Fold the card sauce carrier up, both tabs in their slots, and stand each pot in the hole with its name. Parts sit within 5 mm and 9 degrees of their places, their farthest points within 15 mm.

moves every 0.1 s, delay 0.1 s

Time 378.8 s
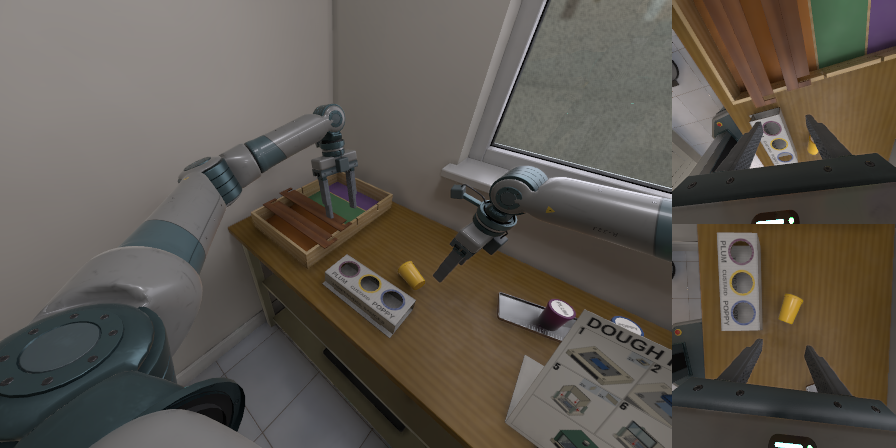C539 R576628356487598518580500560078e630551269 L509624407517594471582503558080e437576370

R564497484502500502500 L559518469483510488500
R565501484 L559520469484509489500
R565504484502500501500 L558523469486508490500
R564508484e520509470 L555526469489506492500
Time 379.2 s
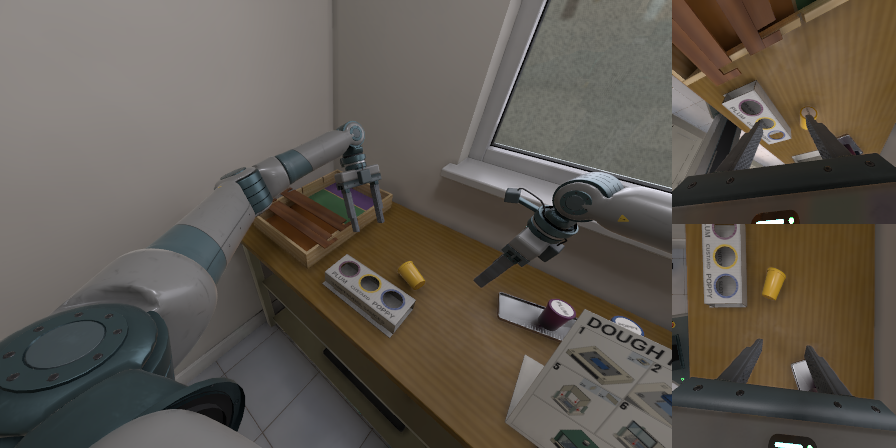C539 R595627351485597520580500560078e638553259 L527629398524584452588503548080e450581371

R564510484502500501500e518511472 L553529469492505494500
R563514485e514511476 L548530470494503495500
R562517485 L542530473
R557519486 L532526479
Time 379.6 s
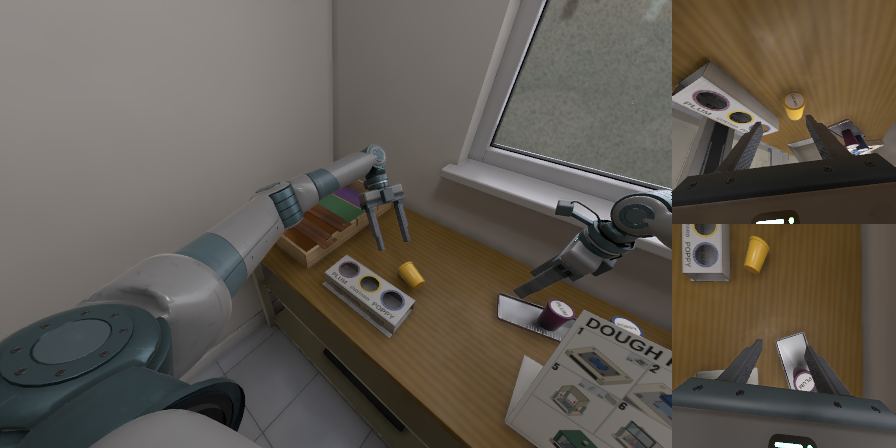C539 R620632345483596522580500560078e645557246 L548641387527575440591500541080e469590367

R551518487 L522518486500500499500
R539516489 L512509492
R528512492 L504504496
R515506496
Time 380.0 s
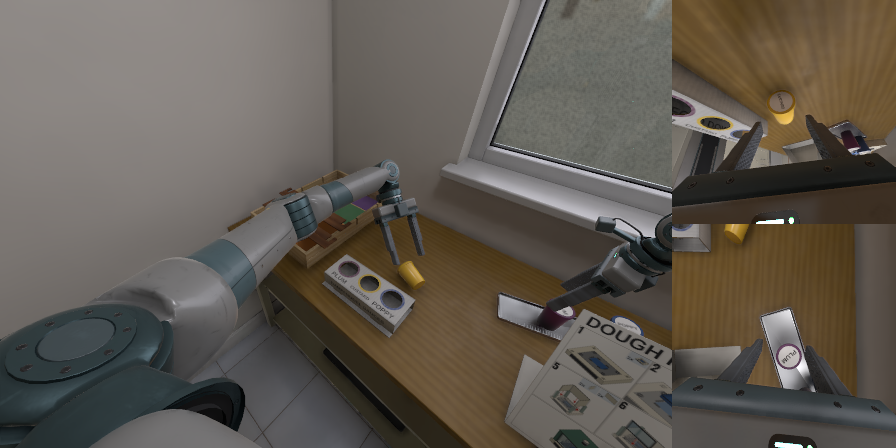C539 R637638341483596522580500560078e647561241 L555647382528574439591500541080e474593365

hold
hold
hold
hold
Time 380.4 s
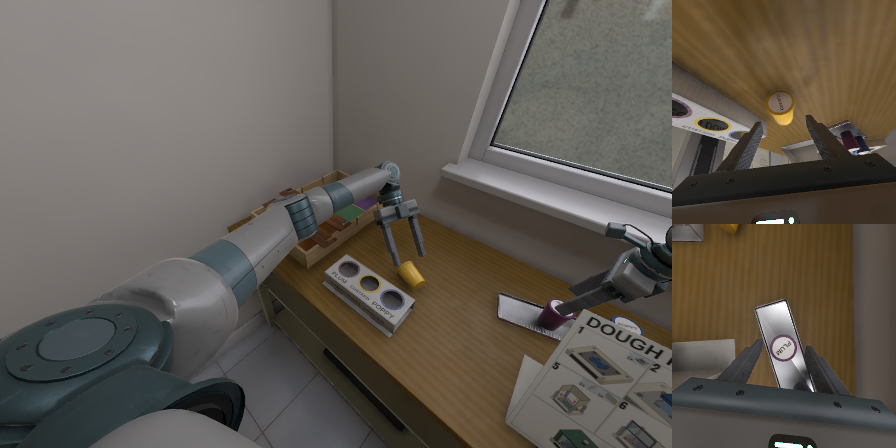C539 R640639341484596522580500560078e647562241 L555648382528574439591500541080e474593365

hold
hold
L498499499
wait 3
L499507498
L499515498
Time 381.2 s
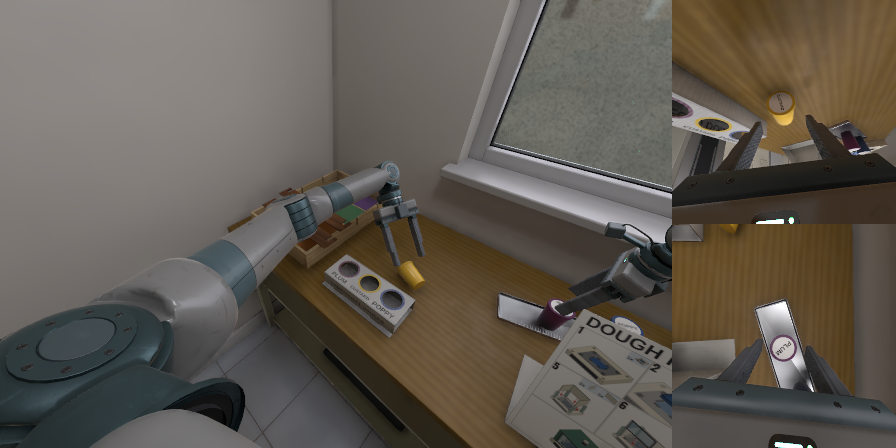C539 R640639341484596522580500560078e647562241 L555648382528574439591500541080e473593365

L499523498
L499525499
L499523499
L499520498
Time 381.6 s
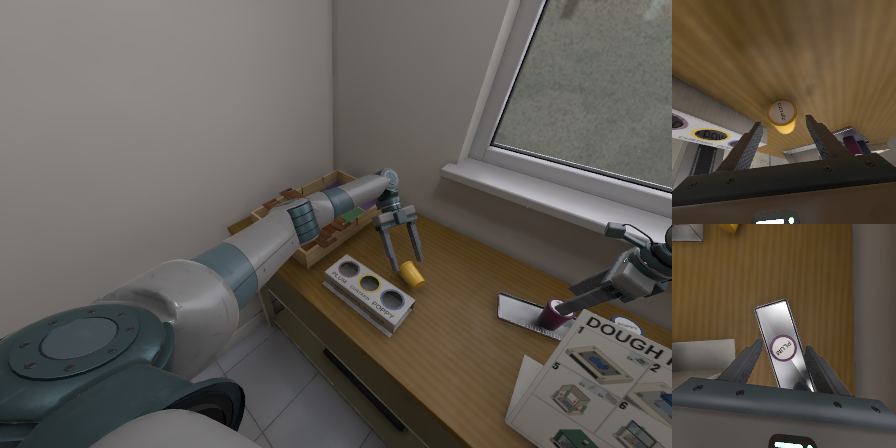C539 R640639341484596522580500560078e647562241 L555655382528574439591500541080e476596363

L499512498
hold
hold
L499499499500500500470
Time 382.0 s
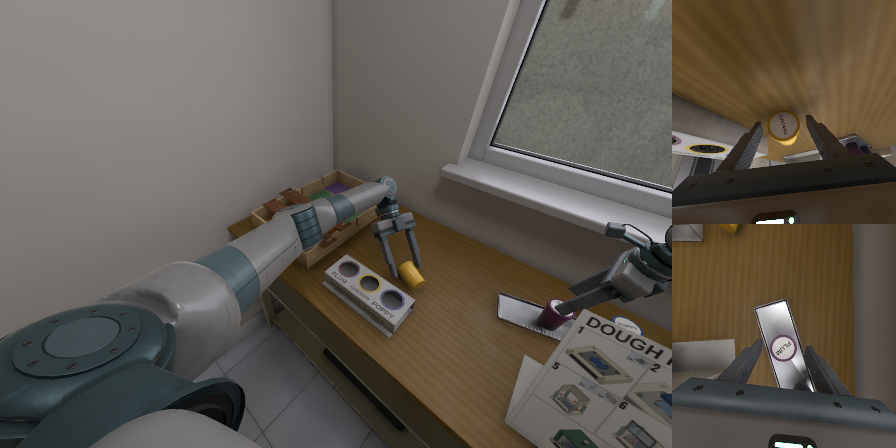C539 R640639341484596522580500560078e647562241 L555660382528574439591500541080e476598362

hold
hold
L499498499
hold
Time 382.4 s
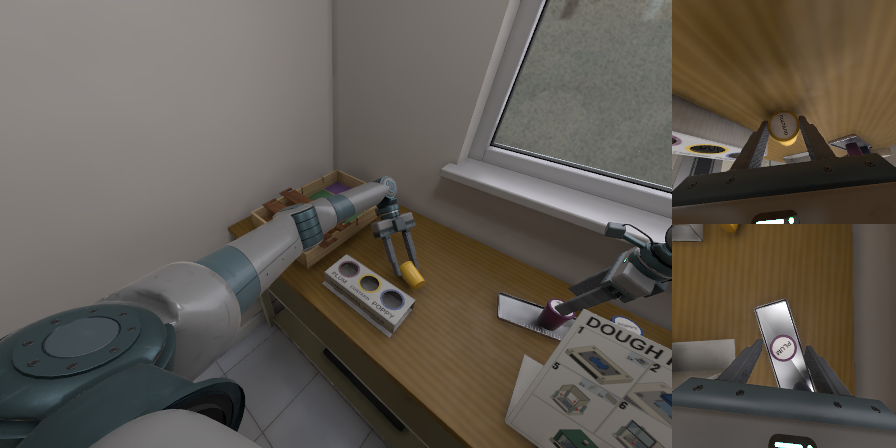C539 R640639341484596522580500560078e647562241 L555660382528574439591500541055e477598362

L499498499500500500493
L499498499500500500504
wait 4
L499488498
L499476498
L499459499e493482508
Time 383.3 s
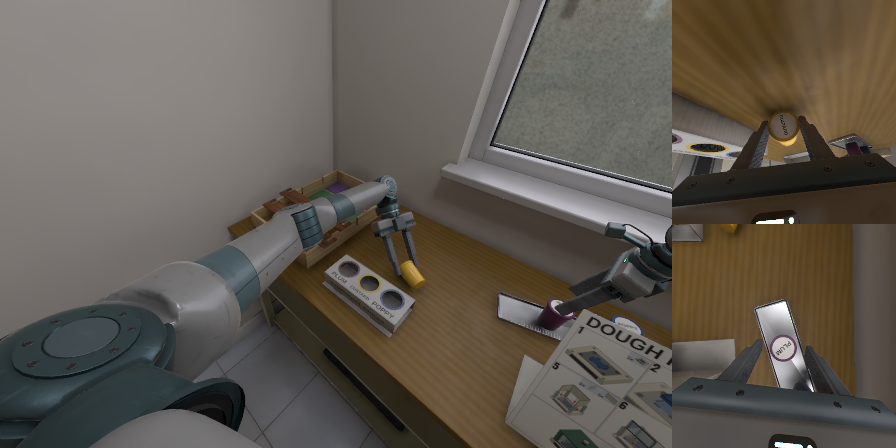C539 R640639341484596522580500560078e647562241 L555657382528574439591500541055e475597363

L499448498501500500500
L496444497504502500500
L491447495509504501500
L487463493514506501500
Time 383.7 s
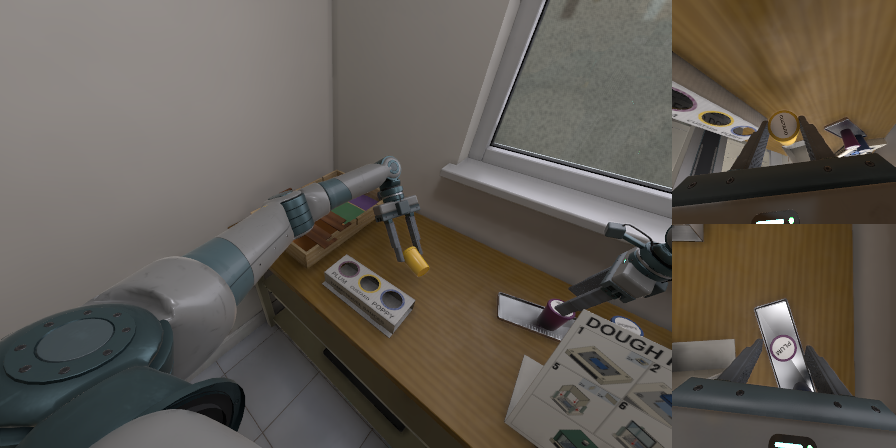C539 R640639341484596522580500560078e647562241 L554640381526578443592498540055e469590367

L484479491518507502500
L483493490520508502500
L483497491520508502500
L483498492520508502500
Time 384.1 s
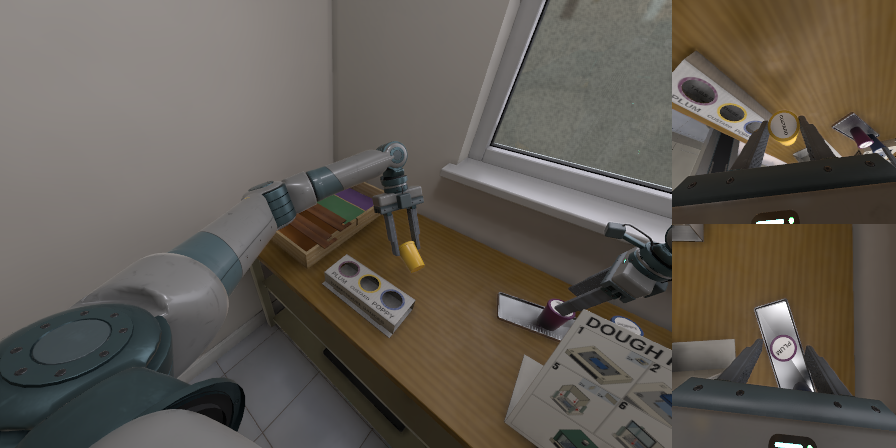C539 R640639341484596522580500560078e647562241 L549635379520590461595492530055e459586369

L483498492520508502500
L484497492521508502500
L484497492521508502500e482492502
L484496492521508502500e483491502
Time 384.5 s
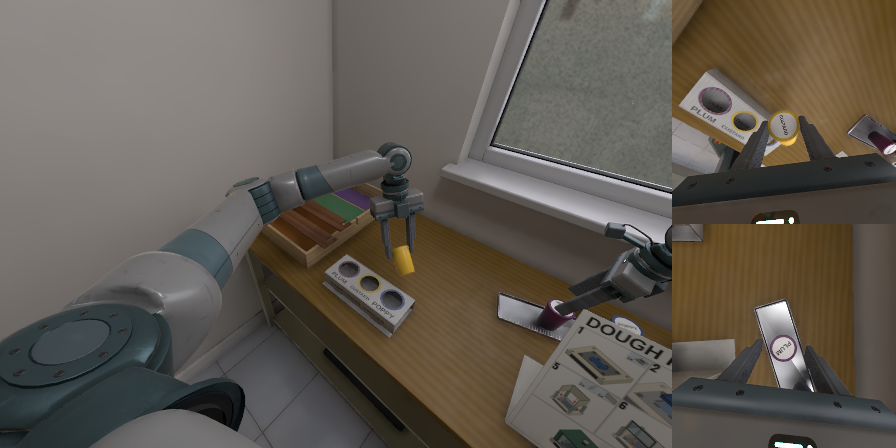C539 R640639341484596522580500560078e647562241 L544635377516597480597489520055e453585370

L483496493520508502500e485491502
L483496493520508502500
R500499499 L484496493520508502500
L484495492521507502500
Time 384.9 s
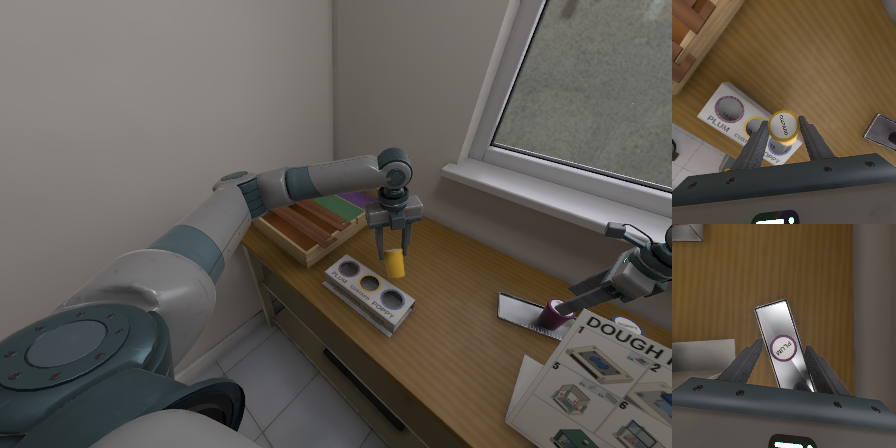C539 R640639341484596522580500560078e647562241 L537633374513599507599487506055e445581370

L485495492521507502500
L485494492521507503500
L485494492520508503500
L485494492520508503500
